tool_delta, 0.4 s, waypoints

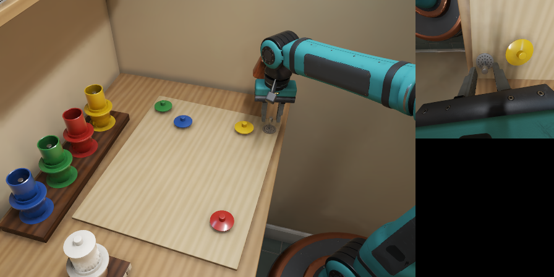R 186 710 840, 0 100 0, -100 0 7, 32. Camera 768, 0 69 73, 100 0 0

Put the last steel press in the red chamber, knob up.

R500500500500500500477
